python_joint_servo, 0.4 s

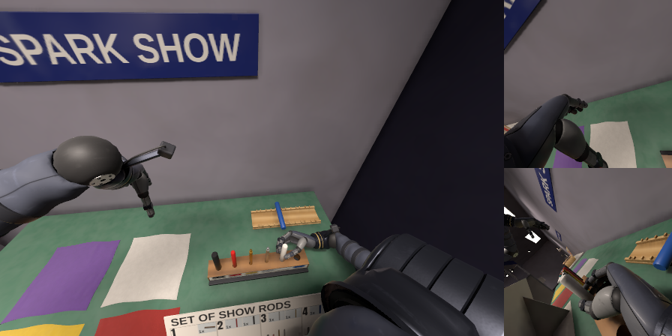R joints -17 37 -1 68 138 -83 -38, 303 -288 898, -24 97 -4, 97 24 5, 14, tips 16 34 125, 22 63 124, 3 62 123, -13 71 122, -27 72 110. L joints 89 28 -76 113 57 -98 79, 517 48 1204, 0 0 -100, -100 0 0, 96, tips 15 12 123, 21 -106 124, 4 -106 125, -13 -107 122, -28 -104 102. Torso joints 829. Base. Head -30 40. Camera 123 -43 1550, 66 -39 -64, -50 -86 0
right.servo_j([-0.295, 0.649, -0.010, 1.190, 2.411, -1.455, -0.662])
right.gripper.move(0.014)
right.move_thumb(0.016, 0.034, 0.125)
right.move_index(0.022, 0.063, 0.124)
right.move_middle(0.003, 0.062, 0.123)
right.move_ring(-0.013, 0.071, 0.122)
right.move_little(-0.027, 0.072, 0.110)
left.servo_j([1.556, 0.488, -1.329, 1.977, 1.002, -1.702, 1.379])
left.gripper.move(0.096)
left.move_thumb(0.015, 0.012, 0.123)
left.move_index(0.021, -0.106, 0.124)
left.move_middle(0.004, -0.106, 0.125)
left.move_ring(-0.013, -0.107, 0.122)
left.move_little(-0.028, -0.104, 0.102)
torso.move(0.829)
base.move(0.000, 0.000, 0.000)
head.move(-0.529, 0.699)

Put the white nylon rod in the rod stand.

right.servo_j([-0.293, 0.648, -0.011, 1.188, 2.408, -1.454, -0.662])
right.gripper.move(0.016)
right.move_thumb(0.016, 0.032, 0.125)
right.move_index(0.022, 0.065, 0.124)
right.move_middle(0.003, 0.064, 0.122)
right.move_ring(-0.013, 0.073, 0.122)
right.move_little(-0.027, 0.074, 0.110)
